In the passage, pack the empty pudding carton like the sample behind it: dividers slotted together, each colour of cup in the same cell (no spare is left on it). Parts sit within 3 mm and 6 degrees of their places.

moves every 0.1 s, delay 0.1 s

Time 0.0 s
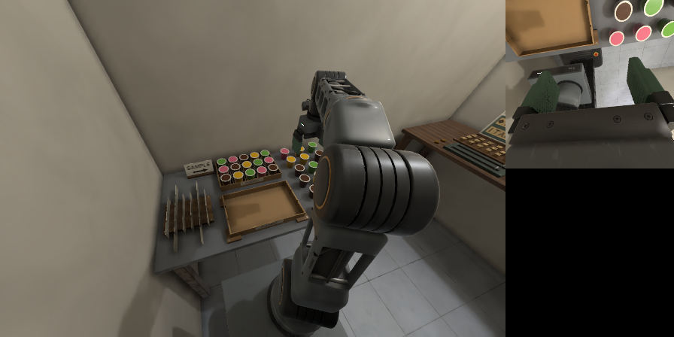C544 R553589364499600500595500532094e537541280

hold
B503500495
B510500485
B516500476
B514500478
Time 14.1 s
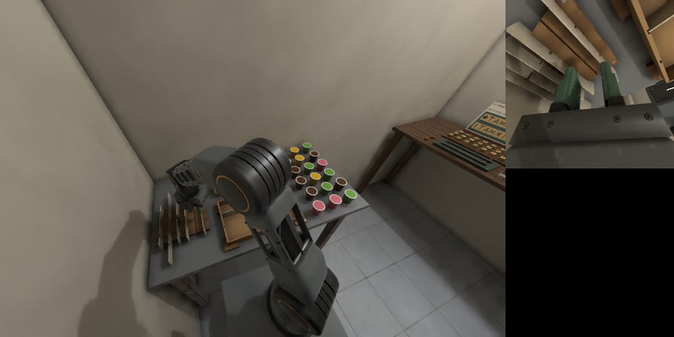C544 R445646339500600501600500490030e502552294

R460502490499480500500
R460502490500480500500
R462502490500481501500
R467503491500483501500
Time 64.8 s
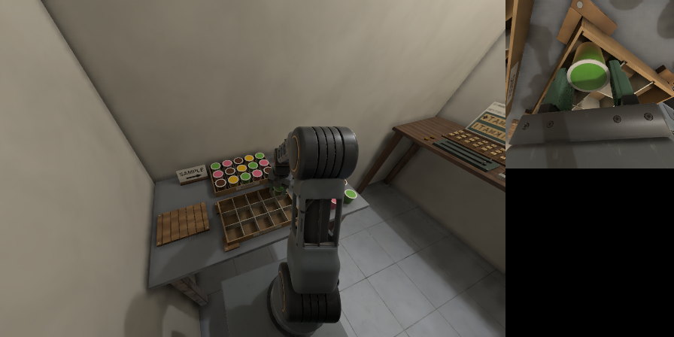C544 R534655372499600500591500458058e535550307

hold
hold
hold
R500488500500500500504
R501477503
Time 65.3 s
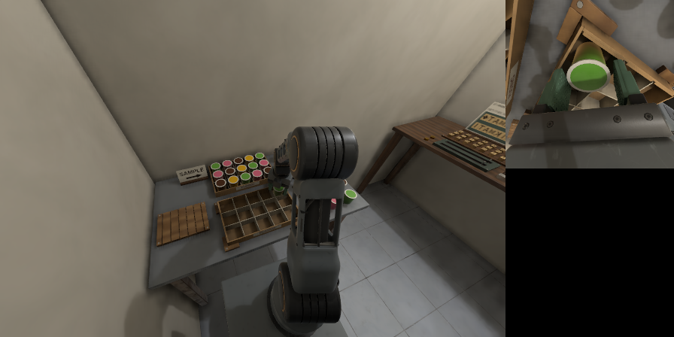C544 R534654372499600500591500458060e535549307

R506474517500496500500
R512481534500492500500
R517492547500490500500
R519500552500489500500
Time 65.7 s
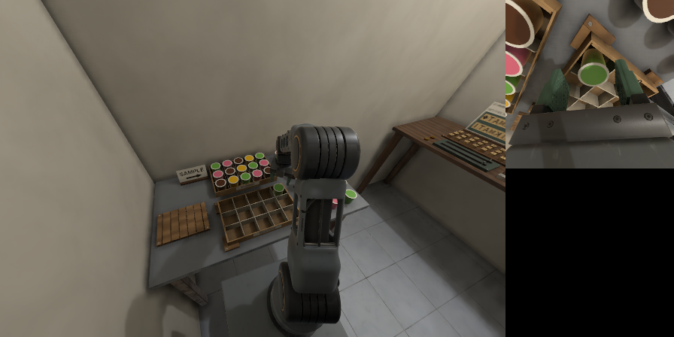C544 R538646384499600500594501466064e536552311

R519504555500488500500
R519505555500488500500
R518505553501489500500
R517505549501490499500
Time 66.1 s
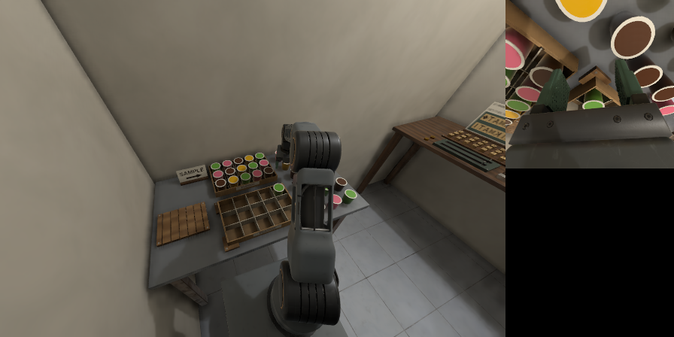C544 R546647406499600500598501483064e540566328

R513503538501492499500
R509503526501494500500
R505501513
hold
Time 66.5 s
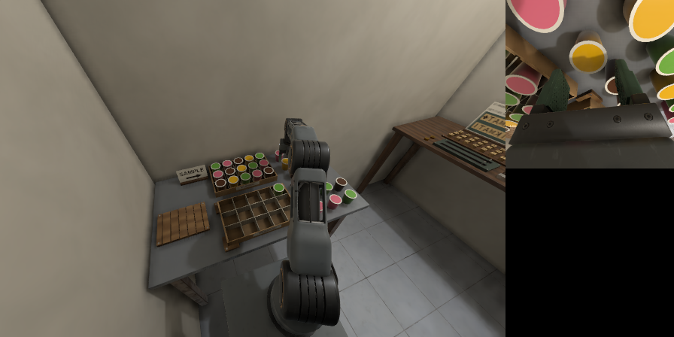C544 R550649418499600500600501491064e542577336

R499500501
hold
R500502500500500500497
R501508500
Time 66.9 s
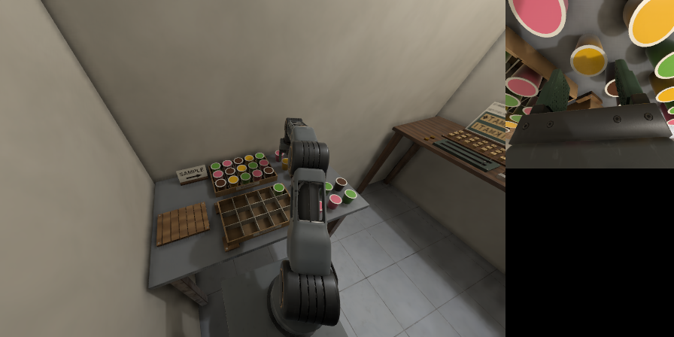C544 R550649418499600501600501491064e542578336

R500515500
R499518501
R499516500500500500497
R500510500
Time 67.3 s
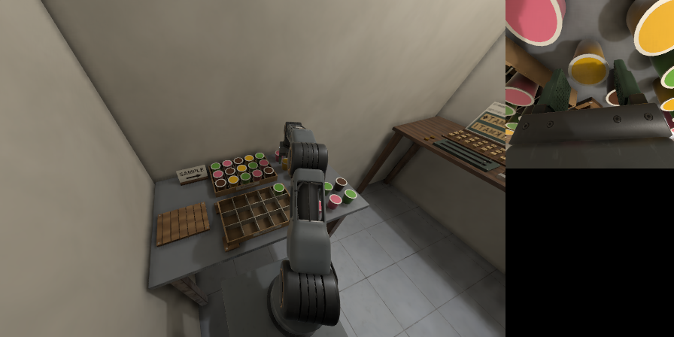C544 R550655418499600500600501491058e542580337

hold
R500500500
R500500500500500500497
hold
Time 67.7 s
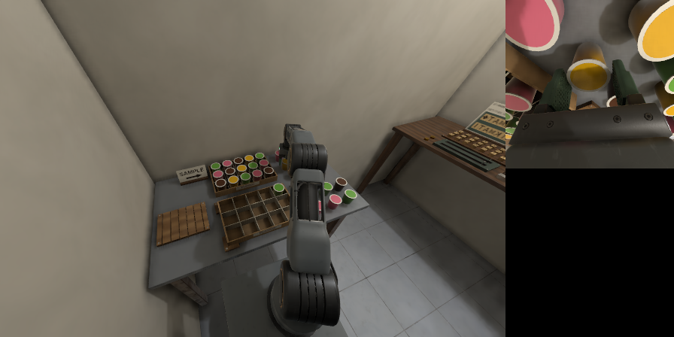C544 R550656418499600500600501491055e542580337

R500500500500500500497
hold
R500500500500500500497
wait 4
R500500500500500500497
R500500500500500500496
R500500500500500500508
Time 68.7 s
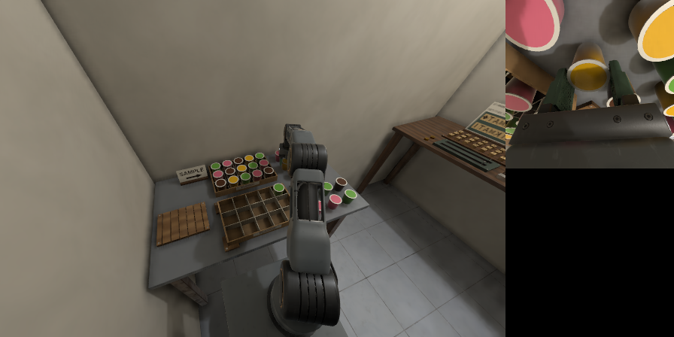C544 R550656418499600500600501491049e542580337

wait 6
R500488500
R499475499
R497460495500501500500
R493456488500502500500
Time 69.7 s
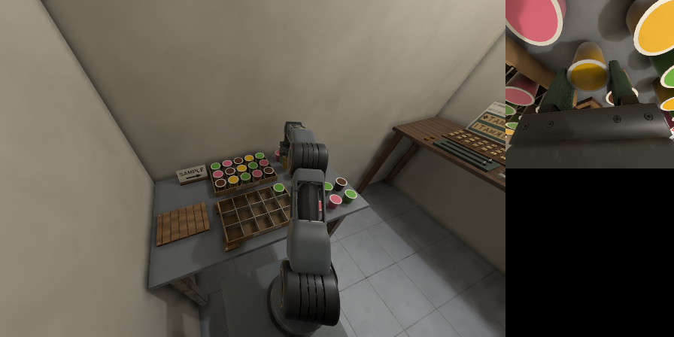C544 R549650418499600501600501491050e542576335

R485463474500505500500
R476478460500507500500
R471490452499509500500
R471497451499510500500
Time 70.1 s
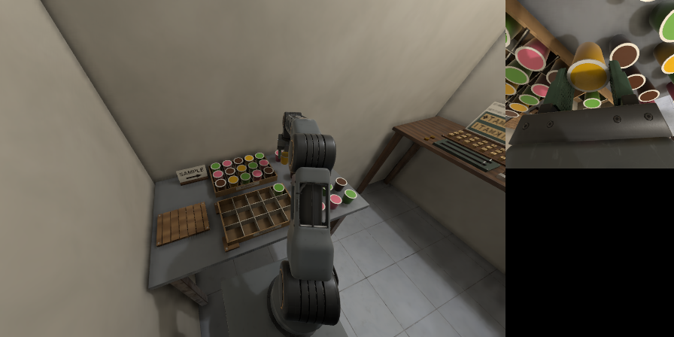C544 R542637406499600501599501483050e537560322

R471501450499510500500
R470502449500510500500
R470501450500510500500
R471502451499510500500
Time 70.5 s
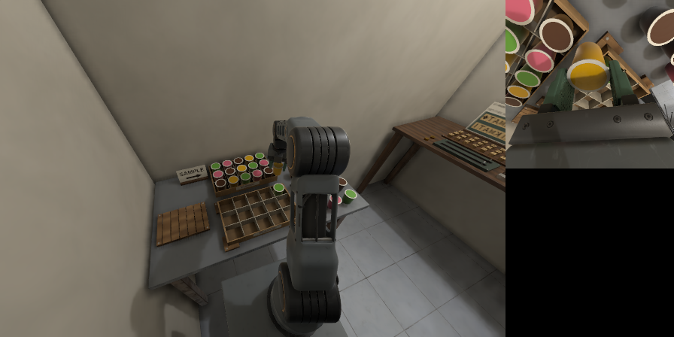C544 R532637388500600501596500471050e534551310

R474508455499508500500
R478515462499507501500
R486519476500505501500
R494519490
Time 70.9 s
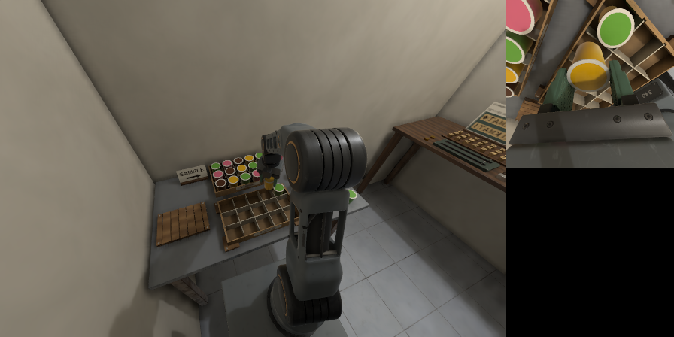C544 R520641368500600500591500459050e531545297

R499513498
hold
hold
hold
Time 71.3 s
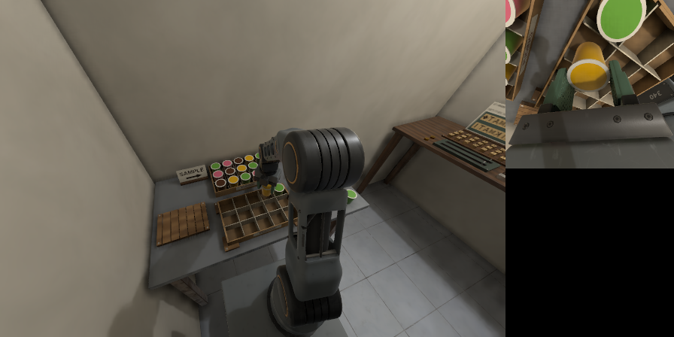C544 R519645367499600500591501458050e530546298

R500507500
R499515500
R499521500
R500520500
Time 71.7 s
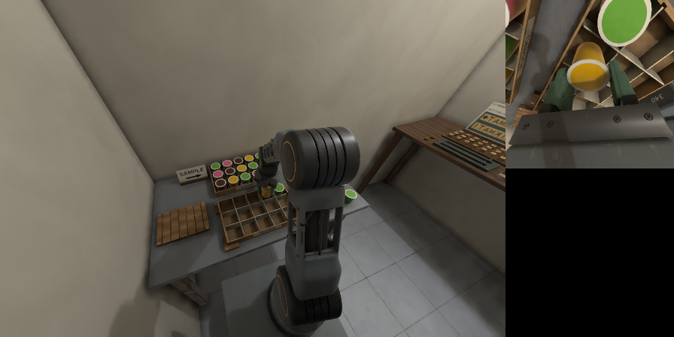C544 R519650367499600500591501458050e530546300

R500515500
R500509500500500500510
R500504500
hold
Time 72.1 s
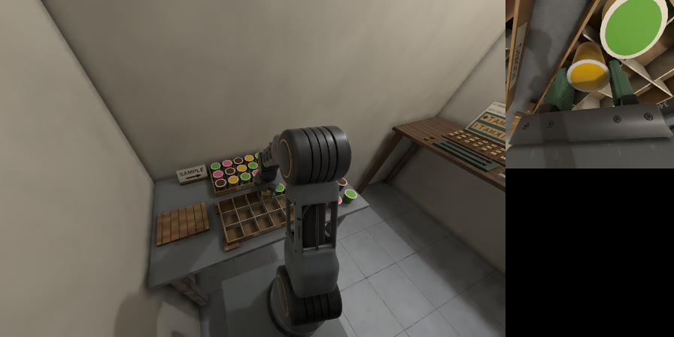C544 R519655367499600500591501458050e529548304

hold
hold
hold
hold
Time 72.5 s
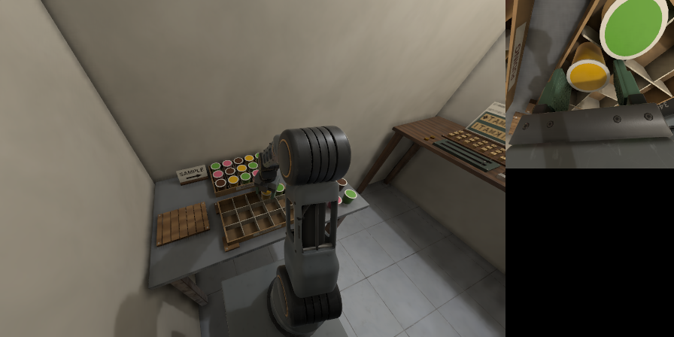C544 R519655367499600500591501458060e529548304

hold
R500490500500500500504
R502480501
R510474509
R520478519
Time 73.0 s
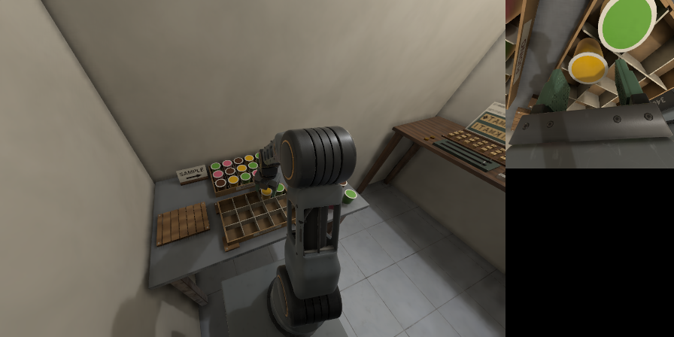C544 R521649368499600501591501458064e530547301

R530488528
R536498532
R539503535
R539504535
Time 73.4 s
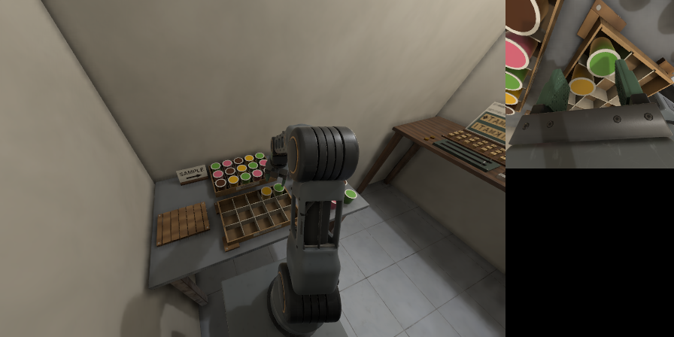C544 R532646379499600500591501458064e534549306

R539504536
R538504535
R536504533
R532504529
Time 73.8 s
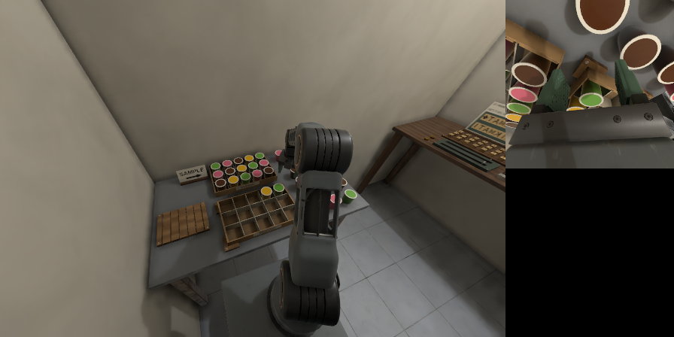C544 R548648393499600500591501458064e540557317

R525503523
R517502515
R509500508
R502500503
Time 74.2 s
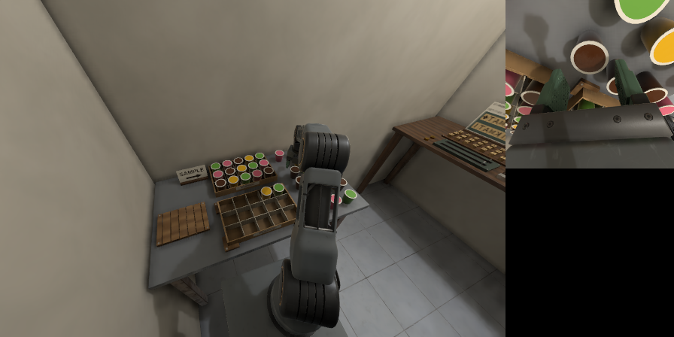C544 R558649402499600500591501458064e545564325

R500500501
R500500500
R501501500500500500497
R500508500500500500496
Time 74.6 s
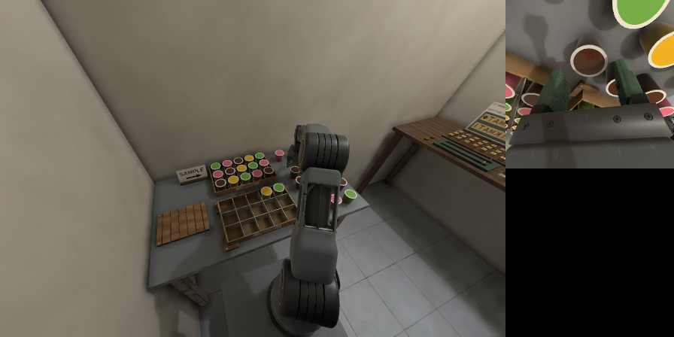C544 R558649402499600500591501458064e545564325

R500516500
R500519500
R500515500
R500509500
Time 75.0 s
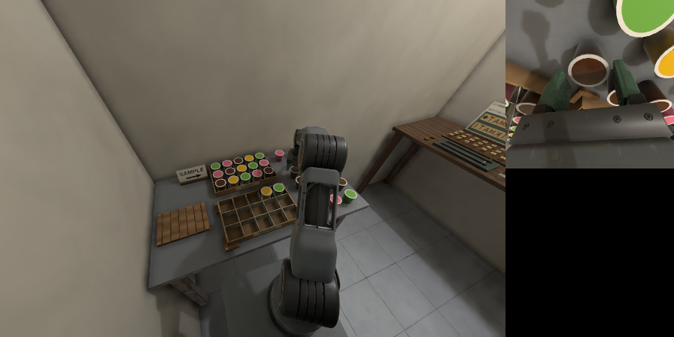C544 R558655402499600500591501458060e545567327

hold
hold
R500500500500500499497
hold
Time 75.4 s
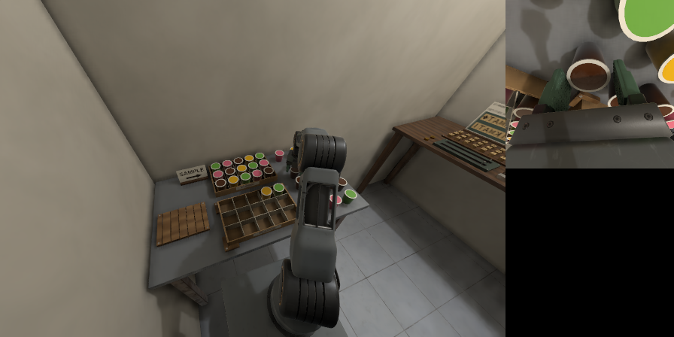C544 R558656402500600500591500458060e545567328

R499500500500500500500
hold
hold
R500500500500500500497
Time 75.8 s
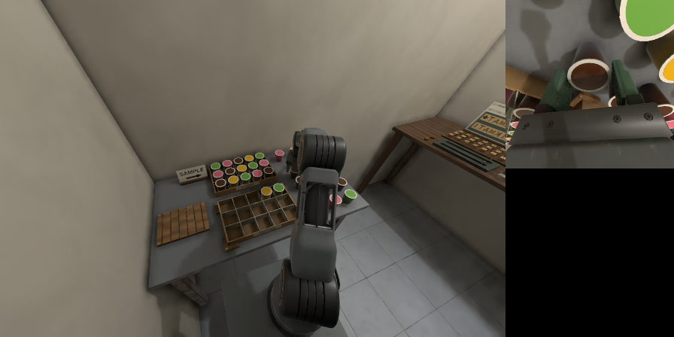C544 R558656402500600500591500458057e545567328

hold
R500500500500500500497
hold
R500500500500500500497
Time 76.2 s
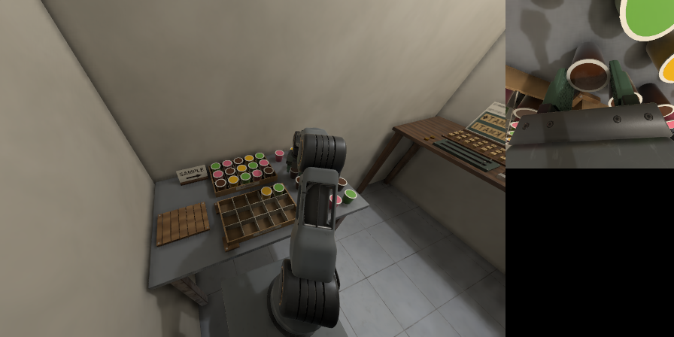C544 R558656402500600500591500458050e545567328

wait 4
R500489500
R500476499
R497462497
R491456493
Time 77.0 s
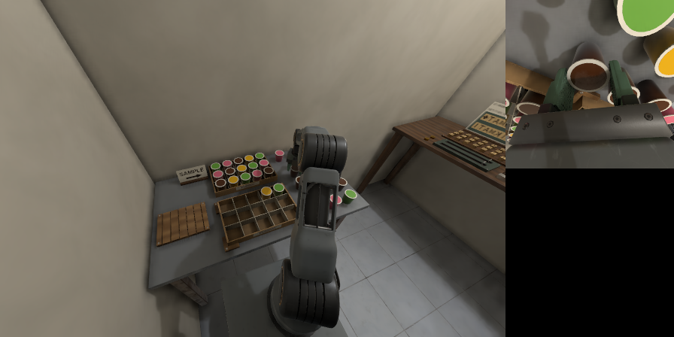C544 R558652402500600500591500458050e545565326

R479463484
R467476475
R459489469
R456497467
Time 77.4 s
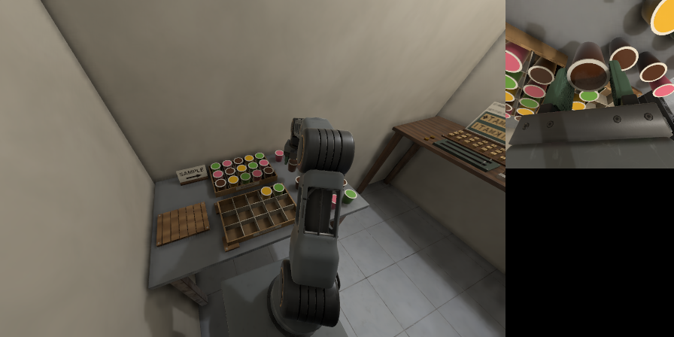C544 R548637395500600501591500458050e539554314

R455501466
R456501466
R456501467
R456501466
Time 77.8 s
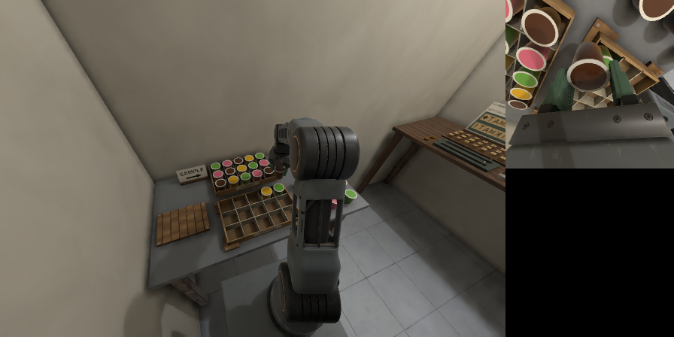C544 R530637380500600501591500458050e533548303

R456501467
R458502468
R462508471
R468515476
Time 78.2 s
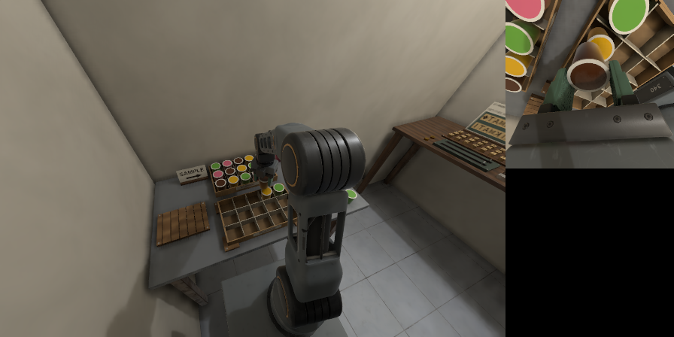C544 R512638367500600501591500458050e528544294

R480519486
R491519494
R498512499
R500504500
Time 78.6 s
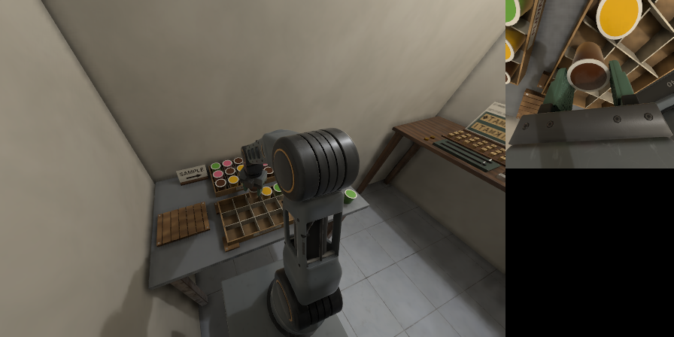C544 R504645361500600500591500458050e526545296

hold
hold
R500508500
R500516500
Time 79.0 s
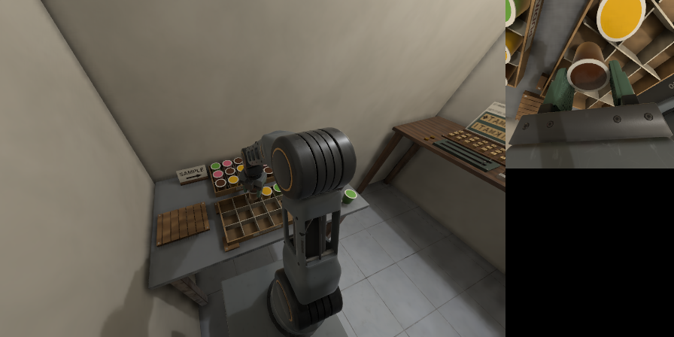C544 R504646362500600500591500458050e526545297

R500520500
R500519500
R500515499
R500510500500500500510
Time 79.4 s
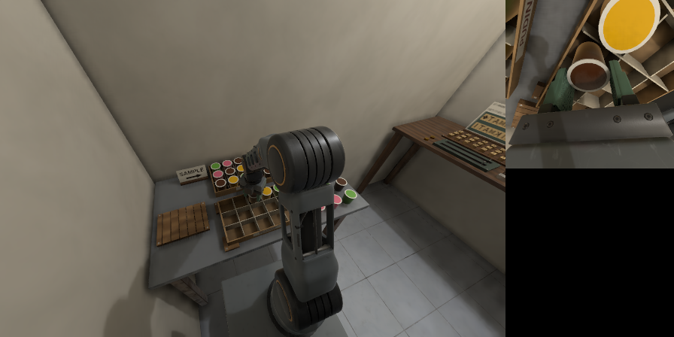C544 R504654362500600500591500458050e525547300

R500505500
hold
hold
hold
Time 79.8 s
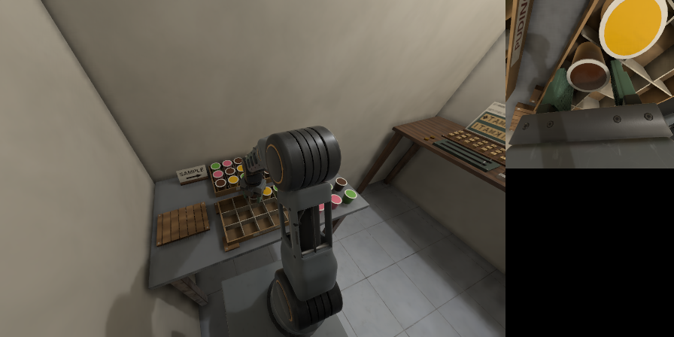C544 R504656362500600500591500458060e524548302

hold
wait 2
R501488500500500500504
R502477503
R508474516501500500500
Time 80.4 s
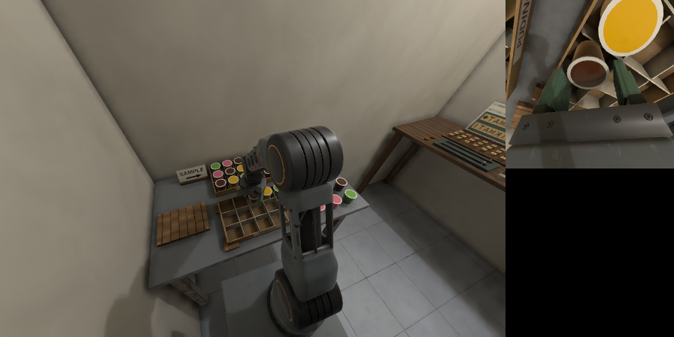C544 R505652362500600500591500458060e525547301

R515479531503500499500
R521489543504500498500
R524497548504500498500
R526502552504500498500
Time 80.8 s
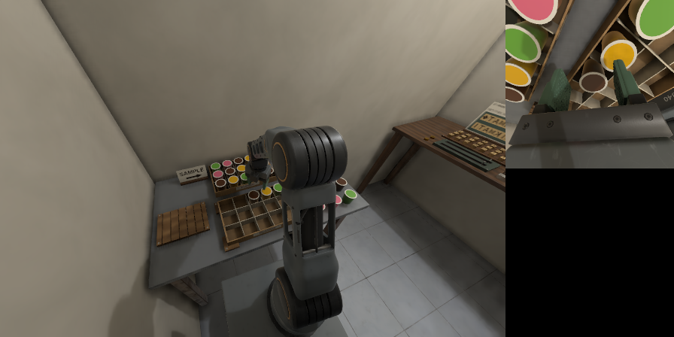C544 R513645378502600505591501458064e527549305

R526502552505500497500
R526502552506500497500
R525502552506500498500
R527503553505500498500
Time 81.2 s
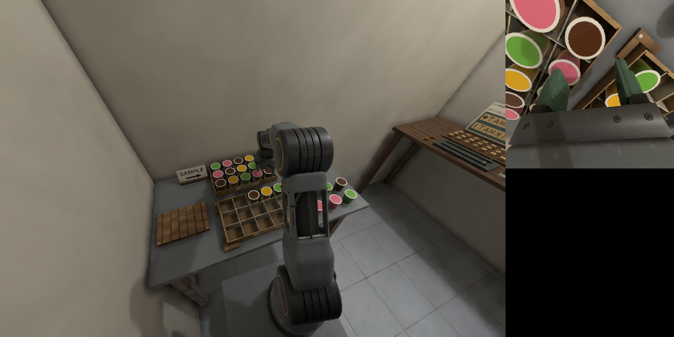C544 R523646399505599512591501458064e529557318

R526503553505500497500
R526502552505500497500
R526502552505500498500
R525502550505500498500
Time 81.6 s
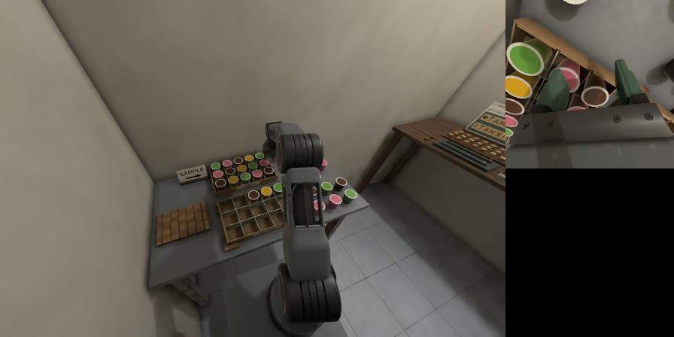C544 R534647420508598518591500458064e533570331

R523502547505500498500
R517502536504500498500
R512502525504500499500
R505501513
